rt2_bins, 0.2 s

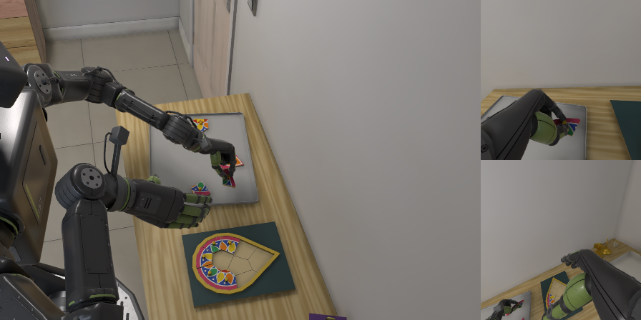R 387 -73 449, 33 65 -68, 87 -50 -6, 96, tips 15 -12 123, 21 106 124, 4 106 125, -13 107 122, -28 104 102. L 527 249 87, 26 -37 -89, -83 -56 -1, 0, tips 15 -35 124, 16 -56 125, 7 -44 64, -10 -42 57, -22 -42 52. Base. Camera 390 -673 1264, 12 63 -77, 99 -9 8

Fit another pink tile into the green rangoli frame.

0 128 128 128 128 128 128 0 128 128 128 128 128 128 128 128 128 128 128 128 128 128 128 131 99 128 128 128 99 255 128 128 128 128 128 128 128 128 128 128 128 128 128 128 128 128 128 128
